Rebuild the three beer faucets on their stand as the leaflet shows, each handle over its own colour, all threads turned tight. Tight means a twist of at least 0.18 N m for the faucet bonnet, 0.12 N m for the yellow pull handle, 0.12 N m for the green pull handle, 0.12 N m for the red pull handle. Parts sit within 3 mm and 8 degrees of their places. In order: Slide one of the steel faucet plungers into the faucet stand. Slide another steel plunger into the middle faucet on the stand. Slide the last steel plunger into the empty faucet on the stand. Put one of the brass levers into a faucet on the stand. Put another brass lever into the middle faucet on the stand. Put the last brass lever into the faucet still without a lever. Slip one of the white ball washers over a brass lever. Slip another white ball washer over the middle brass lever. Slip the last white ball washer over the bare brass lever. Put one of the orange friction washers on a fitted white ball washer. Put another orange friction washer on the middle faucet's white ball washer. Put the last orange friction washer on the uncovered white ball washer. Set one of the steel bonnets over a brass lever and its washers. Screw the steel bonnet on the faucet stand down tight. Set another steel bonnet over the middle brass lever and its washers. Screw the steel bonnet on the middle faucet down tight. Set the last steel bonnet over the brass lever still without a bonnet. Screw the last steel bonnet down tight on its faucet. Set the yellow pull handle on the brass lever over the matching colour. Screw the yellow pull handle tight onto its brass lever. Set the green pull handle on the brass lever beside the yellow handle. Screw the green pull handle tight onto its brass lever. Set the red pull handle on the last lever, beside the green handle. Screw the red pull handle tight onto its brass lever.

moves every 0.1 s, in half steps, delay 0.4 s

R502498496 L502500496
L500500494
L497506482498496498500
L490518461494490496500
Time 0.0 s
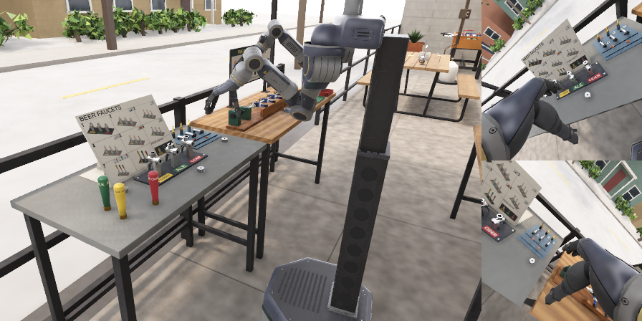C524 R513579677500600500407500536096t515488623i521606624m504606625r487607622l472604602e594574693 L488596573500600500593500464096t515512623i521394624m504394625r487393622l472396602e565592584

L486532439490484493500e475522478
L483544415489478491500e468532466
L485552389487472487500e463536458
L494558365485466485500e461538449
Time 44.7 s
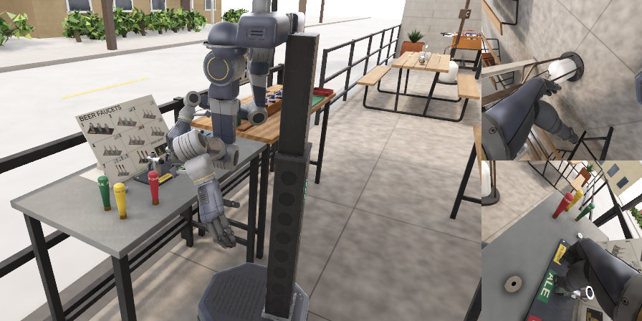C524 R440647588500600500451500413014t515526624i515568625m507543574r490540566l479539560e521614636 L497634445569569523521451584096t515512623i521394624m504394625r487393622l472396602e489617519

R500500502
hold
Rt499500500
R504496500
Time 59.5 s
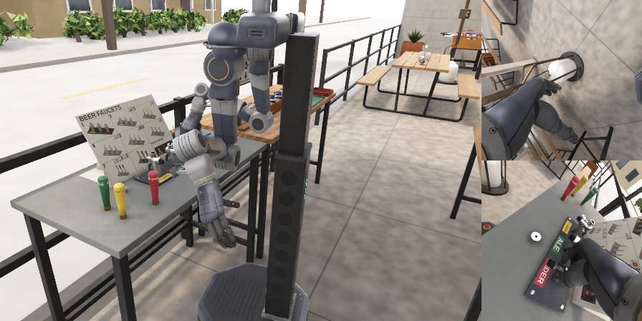C524 R452647619503600507452507413000t516536624i516558625m507545562r490543556l478542551e526618614 L498634445569569523521451584096t515512623i521394624m504394625r487393622l472396602e491618518

Rt500496500i500504500
Rt500492500i499508500m500500502r500499502l500499501
Rm500497504r500500504l501498505
Rm500499505r500499504l500499503
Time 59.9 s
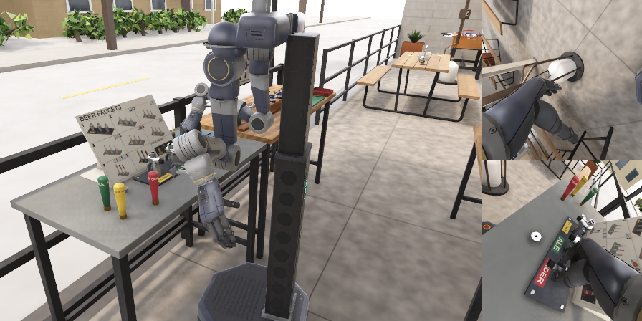C524 R452647619503600507452507413003t515534624i516560626m507545562r490543556l478542551e526618614 L498634445569569523521451584096t515512623i521394624m504394625r487393622l472396602e491618518

Rm499499508l501499505
Rr500497504l501499504
Rm500500505r500498504
Rr500499504l500500502
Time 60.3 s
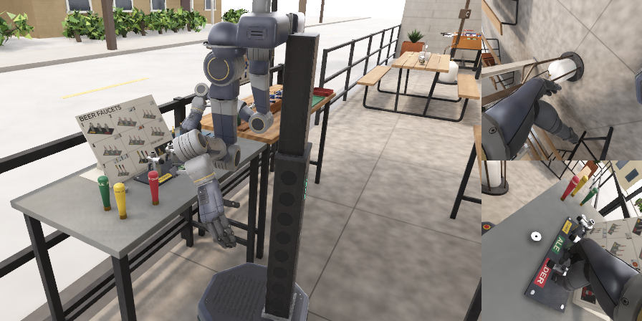C524 R452647619503600507452507413013t515527624i515567626m507543566r490542560l478540554e526618614 L498634445569569523521451584096t515512623i521394624m504394625r487393622l472396602e491618518

Rm500500502
Rr500500502l500500501
hold
R506500498
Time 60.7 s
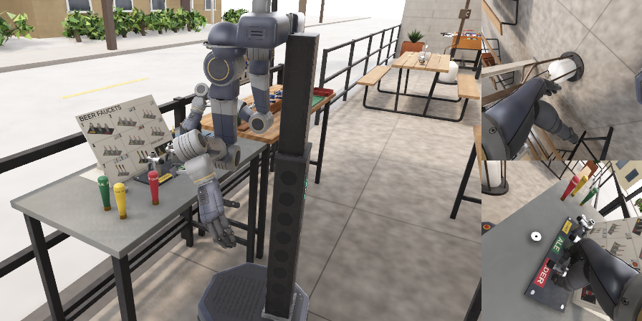C524 R452647619503600507452507413014t515526624i515568626m507543573r490540564l479539559e526618614 L498634445569569523521451584096t515512623i521394624m504394625r487393622l472396602e491618518

R516500495496500502500
R525498490494500504500e474492402
R529500486494500504500
R529502484496500502500
R527502480496500502500
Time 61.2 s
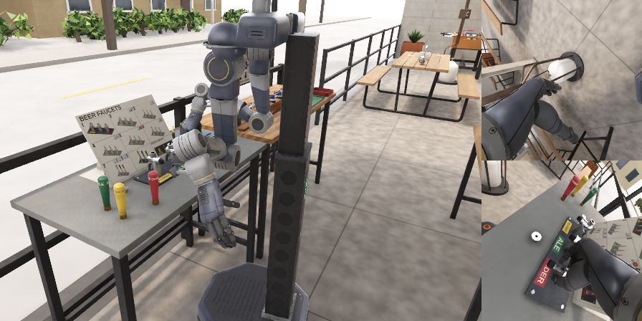C524 R453647618503600506452507413014t515526624i515568626m506543574r490540566l478539559e525617607 L498634445569569523521451584096t515512623i521394624m504394625r487393622l472396602e491618518

R519500479
R509500479
R499502480
R493500484
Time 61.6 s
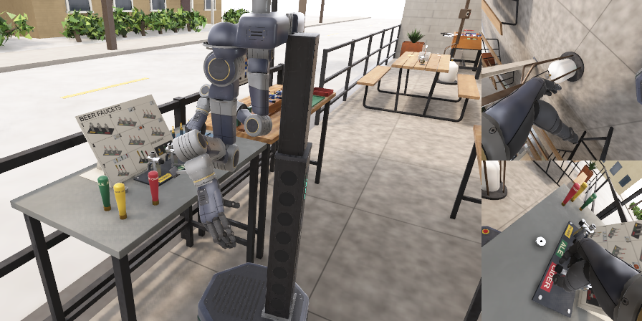C524 R458648615500600502451501413014t515526624i515568626m506543574r490540566l478539559e522614589 L497634444569569523521451584096t515512623i521394624m504394625r487393622l472396602e490618518

R493498492
R490498501
R488498507
R487498509e493506522
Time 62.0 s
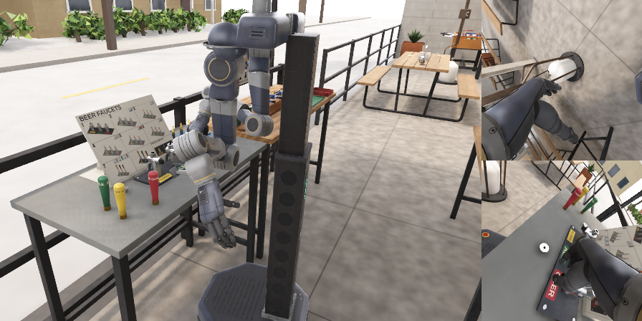C524 R459648610500600501451501413014t515526624i515568626m506543574r490540566l478539559e523612585 L498634445569569523521451584096t515512623i521394624m504394625r487393622l472396602e490618518

R487498509
R487498509
R487500509
R490500507e506510534
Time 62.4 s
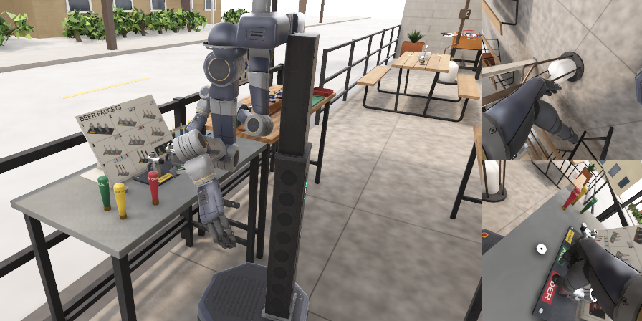C524 R456647610500600501451501413014t515526624i515568626m506543574r490540566l478539559e522614589 L498634445568569523521451584096t515512623i521394624m504394625r487393622l472396602e491618518

R494500506e510508535
R496500506e510506533
R498498504e507504522
Re501502510
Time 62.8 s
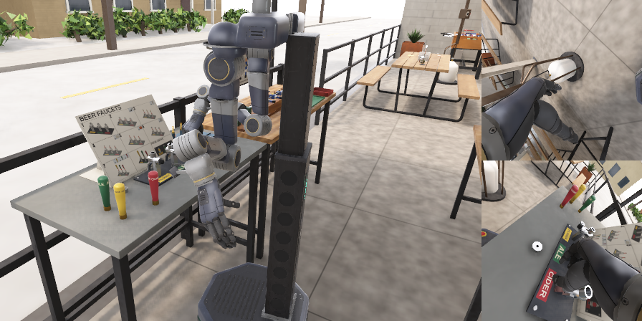C524 R453647612500600501451501413014t515526624i515568626m506543574r490540566l478539559e522616596 L498634445569569523521450584096t515512623i521394624m504394625r487393622l472396602e490618518

Rt499499500
hold
Rt498499500
R506492498t499503499i500496499
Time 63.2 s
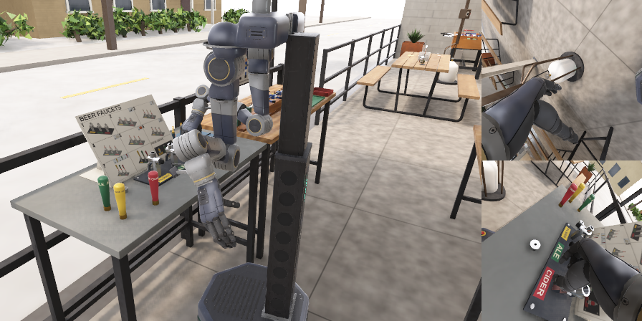C524 R452647613500600501451501413014t516526624i515568626m506543574r490540566l478539559e524617601 L498634445568569523521451584096t515512623i521394624m504394625r487393622l472396602e490618518

R513480491t500508498i501492498m500501498r500501498l501500498
R510466495t500512497i501488497m500500497r500500497
R500458508500504500500i501491498m500500497r500500497l501500497
R490460525500508500500t499494502i499506502m500500502r500500502l500500502
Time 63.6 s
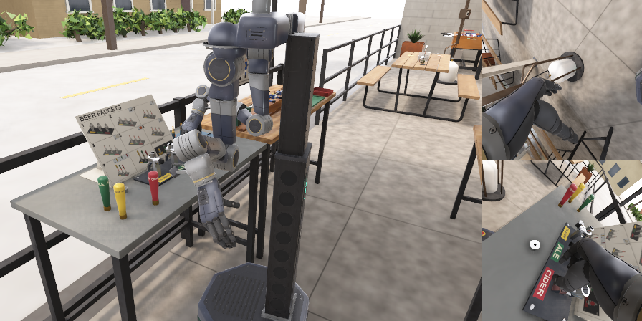C524 R452647613500600501451501413015t516526624i515568626m506543574r490540566l478539559e524617600 L498634445568569523521451584096t515512623i521394624m504394625r487393622l472396602e490618518

R483470541498510500500m500500502r500500502l500500502e523498640
R479476551498510500500m500500502r500500502e508488625 Le506498498
R470478562498512500500m500500501
R461482578498516500500
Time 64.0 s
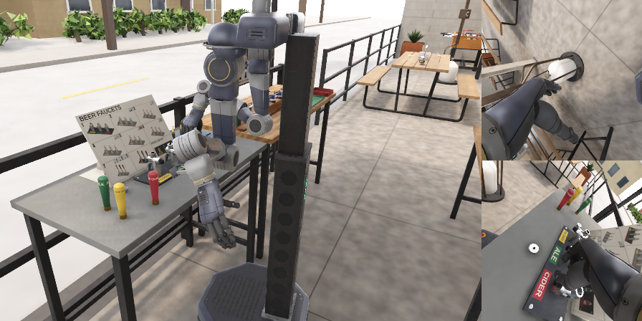C524 R452639613500600501449501414000t516537622i516557623m506543571r490540563l479539557e526618612 L498634444569569523521450584096t515512623i521394624m504394625r487393622l472396602e490618518

R456488587500518502500
R456496591500518502500
R456504591500518502500
R458510590500518502500
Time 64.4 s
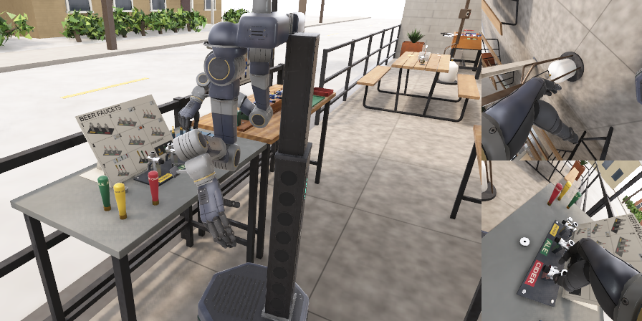C524 R447634626501600500442501418012t515527625i515566626m506543574r490540566l479539559e525614638 L498634445568569523521451584096t515512623i521394624m504394625r487393622l472396602e490618518

R458514590502518502500
R458516590502518502500
R459518586502518502500
R459522586502518500500
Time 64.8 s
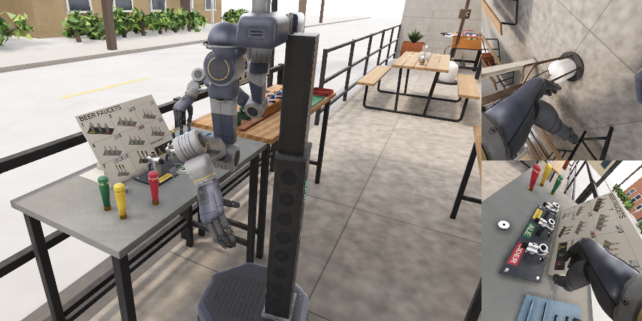C524 R436634646500600500431500427013t515527625i515566626m506543574r490540566l479539559e520608651 L498634445569569523521451584096t515512623i521394624m504394625r487393622l472396602e490618518

R463520578500516500500
R468518566500514502500
R475516553502512502500
R484512539502510500500
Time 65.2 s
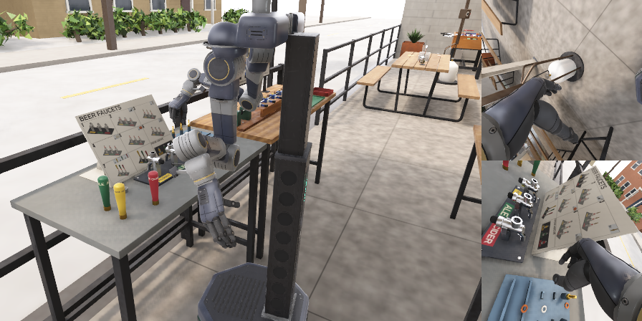C524 R426638666500600500422500438013t515527625i515566626m506543574r490540566l479539559e513602659 L498634445568569523521451584096t515512623i521394624m504394625r487393622l472396602e490618518

R488508527502506500500
R491504519502504502500
R495502512
R500500504
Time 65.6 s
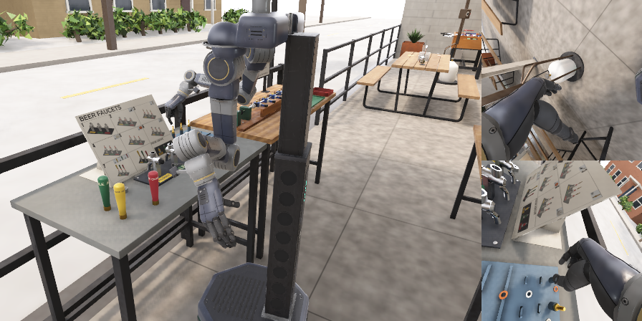C524 R419642680500600500416500446013t515527625i515566626m506543574r490540566l479539559e507597663 L498634445569569523521451584096t515512623i521394624m504394625r487393622l472396602e490618518

hold
hold
hold
hold
